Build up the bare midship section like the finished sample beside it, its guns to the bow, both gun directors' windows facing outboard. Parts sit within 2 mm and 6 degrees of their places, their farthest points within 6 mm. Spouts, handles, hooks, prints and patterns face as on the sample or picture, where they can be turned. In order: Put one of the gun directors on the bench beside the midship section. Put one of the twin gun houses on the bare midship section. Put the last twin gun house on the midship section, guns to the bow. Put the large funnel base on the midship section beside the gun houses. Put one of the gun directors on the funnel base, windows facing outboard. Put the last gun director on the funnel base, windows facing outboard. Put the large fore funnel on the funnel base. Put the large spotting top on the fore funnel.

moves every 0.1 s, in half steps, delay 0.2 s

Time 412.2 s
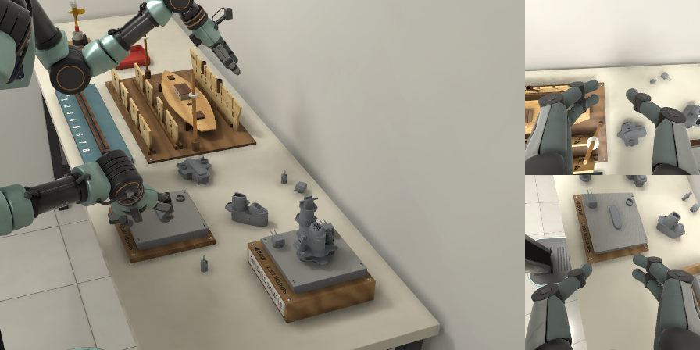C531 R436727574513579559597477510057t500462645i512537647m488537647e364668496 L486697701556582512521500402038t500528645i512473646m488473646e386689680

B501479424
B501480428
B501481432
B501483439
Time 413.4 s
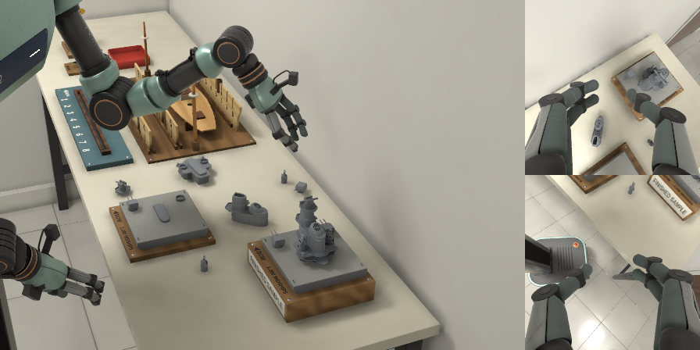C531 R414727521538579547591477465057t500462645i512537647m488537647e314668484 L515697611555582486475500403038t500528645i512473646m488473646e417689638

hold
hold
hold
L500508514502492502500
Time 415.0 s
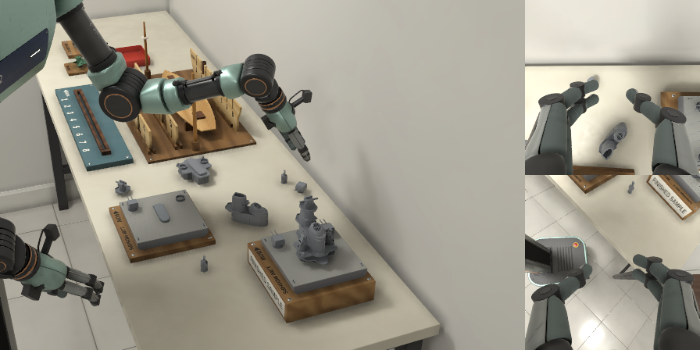C531 R414727521538579547591477465057t500462645i512537647m488537647e314668484 L520720643541588525537509407038t500528645i512473646m488473646e420688647

L511544561501464508500
L510540555501468506500
L507538548501472506500
L502540532501480504500
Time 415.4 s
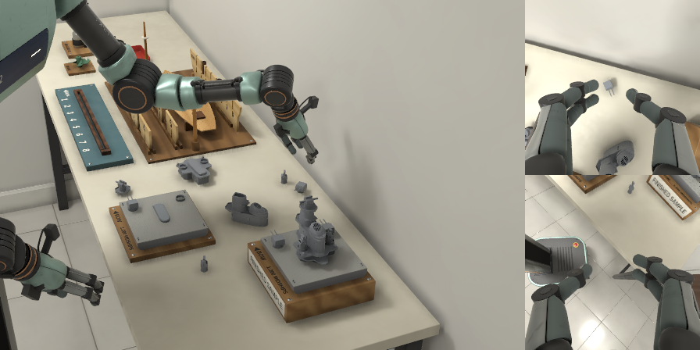C531 R414727521538579547591477465057t500462645i512537647m488537647e314668484 L523732658526589536562514423038t500528645i512473646m488473646e429683650

L500540514
L499534504500498500500
L498524500
L498512500
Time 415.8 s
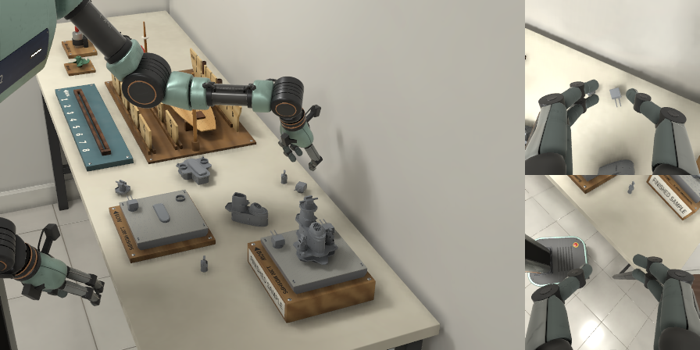C531 R414727521538579547591477465057t500462645i512537647m488537647e314668484 L523740663520590539568515429038t500528645i512473646m488473646e433680650

hold
hold
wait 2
L498514502
L497532505
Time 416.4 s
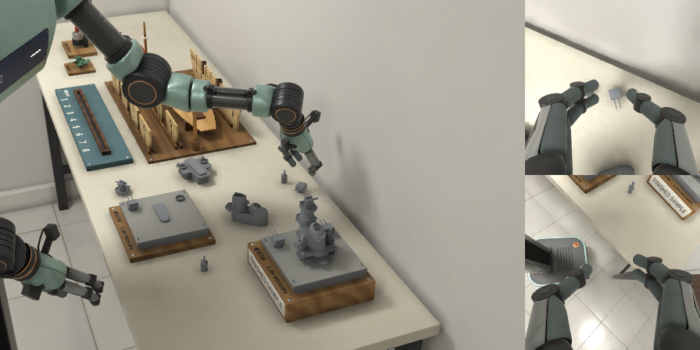C531 R414727521538579547591477465057t500462645i512537647m488537647e314668484 L523742663521590539568515429038t500528645i512473646m488473646e433680649

L498548502
L498552502
L498542500
L498526498
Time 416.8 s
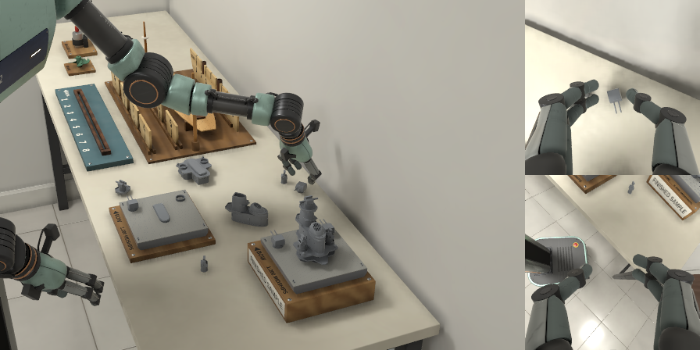C531 R414727521538579547591477465057t500462645i512537647m488537647e314668484 L523752663520590539568515429038t500528645i512473646m488473646e434679648

L498512500
hold
hold
hold
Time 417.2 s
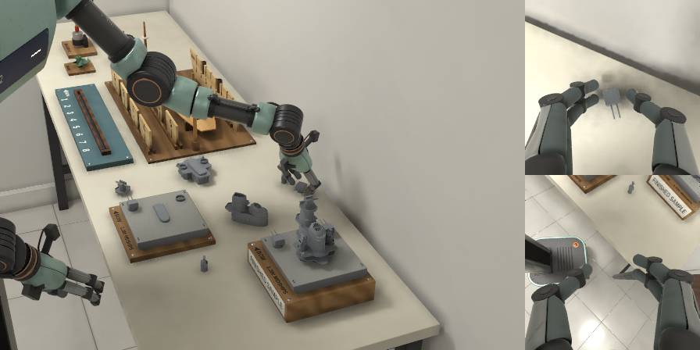C531 R414727521538579547591477465057t500462645i512537647m488537647e314668484 L523756663521590539568515429038t500528645i512473646m488473646e436678647

L498498500t500487500m500509501
hold
Lt500489500m500510500
Lm500509499
Lm500507499
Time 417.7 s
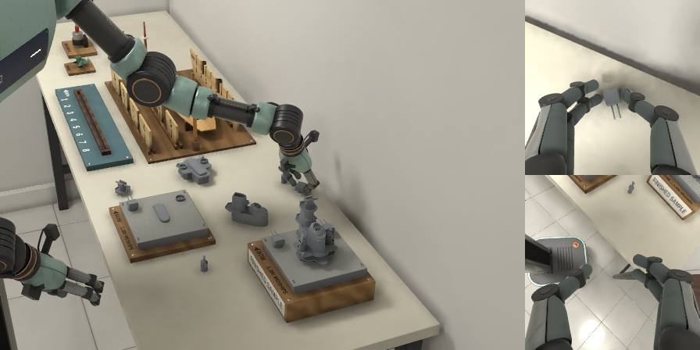C531 R414727521538579547591477465057t500462645i512537647m488537647e314668484 L523756663521590539568515429023t500517645i512473646m488480647e435678647

Lt500498500m500511498
Lt500496499m500511498
Lt500495499m500512498
Lt500493498m500513497
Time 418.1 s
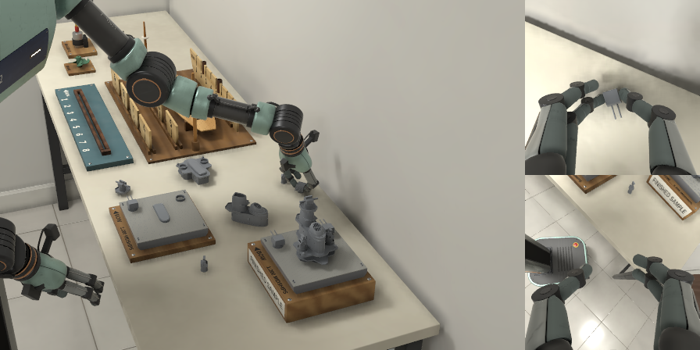C531 R414727521538579547591477465057t500462645i512537647m488537647e314668484 L523756663521590539568515429022t500518646i512473646m488484647e435678647

Lt500491497m500515495
Lt500489496m500516493
hold
L498498500
L498484500t500497499m500502498
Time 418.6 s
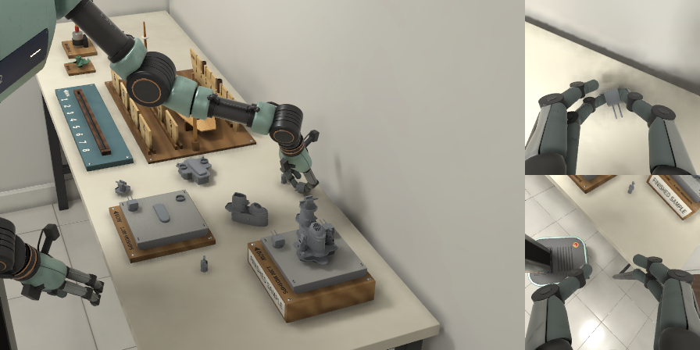C531 R414727521538579547591477465057t500462645i512537647m488537647e314668484 L523756663521590539568515429021t500518646i512473646m488485648e436678647

L498470502t500496498m500503497
L500464502t500494498m500505497
L498466500t500493497m500508496
L498478500t500492497m500512495
